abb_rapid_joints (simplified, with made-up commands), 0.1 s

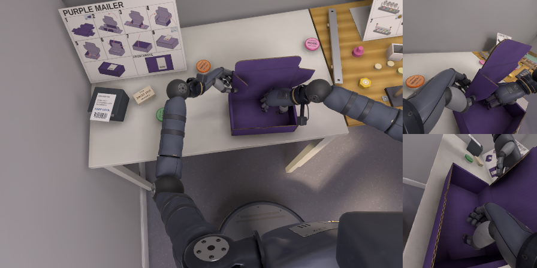R joints 50 30 -70 86 65 -49 -15, 539 -41 837, 1 1 -100, 46 89 1, 29, tips 13 26 124, 21 70 125, 4 70 125, -13 70 121, -27 73 109. L joints 35 23 -22 73 85 -64 5, 602 93 947, -28 -77 -57, -94 34 1, 15, tips 14 -37 122, 21 -67 125, 4 -66 124, -13 -66 122, -27 -67 109. Torso joints 751. Base. Camera 137 198 1772, 35 4 -94, -11 -99 -8
T_ROB_R: MoveAbsJ [49.6,29.9,-69.8,86.3,64.9,-48.8,-15.2], v10, fine, tool0;
T_ROB_R: g_MoveTo 29.4;
T_ROB_R: Set_thumb [13.2,25.9,123.6];
T_ROB_R: Set_index [20.9,70.3,125.4];
T_ROB_R: Set_middle [3.6,70.4,125.2];
T_ROB_R: Set_ring [-12.7,70.2,121.3];
T_ROB_R: Set_little [-26.7,72.7,109.0];
T_ROB_L: MoveAbsJ [34.9,22.9,-22.4,73.1,84.6,-64.4,5.5], v10, fine, tool0;
T_ROB_L: g_MoveTo 14.9;
T_ROB_L: Set_thumb [14.3,-36.7,122.1];
T_ROB_L: Set_index [21.3,-67.0,124.9];
T_ROB_L: Set_middle [4.3,-66.1,124.4];
T_ROB_L: Set_ring [-12.9,-65.9,121.7];
T_ROB_L: Set_little [-26.9,-67.2,109.4];
Set_torso [750.5];
Set_base [0.0,0.0,0.0];

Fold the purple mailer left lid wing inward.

T_ROB_R: MoveAbsJ [48.7,29.6,-70.2,84.7,65.3,-47.8,-16.3], v100, fine, tool0;
T_ROB_R: g_MoveTo 34.8;
T_ROB_R: Set_thumb [20.0,20.8,125.7];
T_ROB_R: Set_index [21.4,71.7,125.3];
T_ROB_R: Set_ring [-12.6,69.8,121.3];
T_ROB_R: Set_little [-28.7,72.4,109.8];
T_ROB_L: MoveAbsJ [40.3,22.2,-22.7,63.0,90.0,-72.9,-5.0], v500, fine, tool0;
T_ROB_L: g_MoveTo 68.3;
T_ROB_L: Set_thumb [15.3,2.3,122.1];
T_ROB_L: Set_index [20.3,-94.0,123.9];
T_ROB_L: Set_middle [4.3,-88.1,124.4];
T_ROB_L: Set_ring [-12.9,-88.9,121.7];
T_ROB_L: Set_little [-28.9,-90.2,109.4];
Set_torso [749.7];
Set_base [-0.1,0.0,0.0];
